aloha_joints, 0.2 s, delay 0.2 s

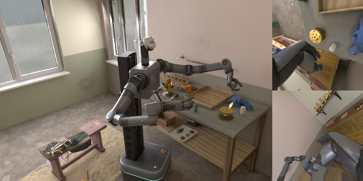R joints -22 50 36 111 -50 56 -154, 440 -344 365, 20 98 -6, 98 -20 -2, 96, tips 17 -10 123, 28 100 125, 6 105 125, -18 104 121. L joints 55 46 -21 58 -101 77 28, 751 244 230, 87 -12 -49, 44 63 64, 24, tips 17 -26 124, 25 -67 124, 6 -67 124, -13 -40 67. Torso joints 576. Base. Camera 692 -1453 933, -42 81 -41, 90 43 -7
[0.960, 0.805, -0.363, 1.009, -1.755, 1.338, 0.493, 0.25, 0.017, -0.026, 0.124, 0.025, -0.067, 0.124, 0.006, -0.067, 0.124, -0.013, -0.040, 0.067, -0.383, 0.881, 0.625, 1.944, -0.876, 0.969, -2.695, 1.00, 0.017, -0.010, 0.123, 0.028, 0.100, 0.125, 0.006, 0.105, 0.125, -0.018, 0.104, 0.121, 0.576, 0.000, 0.000, 0.000]

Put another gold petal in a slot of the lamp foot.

[0.747, 0.946, -0.224, 1.213, -1.751, 1.307, 0.979, 0.24, 0.017, -0.026, 0.124, 0.025, -0.067, 0.125, 0.006, -0.066, 0.124, -0.013, -0.040, 0.066, -0.384, 0.882, 0.626, 1.945, -0.876, 0.968, -2.693, 1.00, 0.017, -0.011, 0.122, 0.029, 0.104, 0.124, 0.006, 0.105, 0.125, -0.018, 0.105, 0.121, 0.575, 0.000, 0.000, 0.000]
